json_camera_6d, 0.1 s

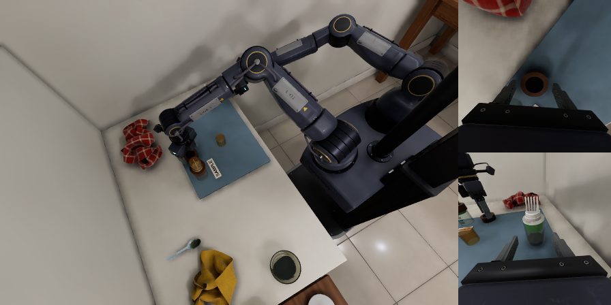R -43 -265 1021, -86 48 19, -37 -82 44, 70. L -160 1 931, 9 43 90, 45 -82 35, 76. Base. Camera 1667, -9 -43 -90
{"right": {"position": [-0.043, -0.265, 1.021], "rotation": [-0.365, -0.306, -0.879, -0.367, -0.821, 0.438], "gripper": 0.070}, "left": {"position": [-0.160, 0.001, 0.931], "rotation": [-0.889, -0.368, 0.271, 0.448, -0.823, 0.349], "gripper": 0.076}, "base": [0.000, 0.000, 0.000]}

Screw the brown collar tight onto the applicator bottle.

{"right": {"position": [-0.043, -0.265, 1.021], "rotation": [-0.364, -0.306, -0.880, -0.366, -0.821, 0.437], "gripper": 0.070}, "left": {"position": [-0.158, 0.006, 0.944], "rotation": [-0.889, -0.369, 0.270, 0.447, -0.823, 0.349], "gripper": 0.076}, "base": [0.000, 0.000, 0.000]}
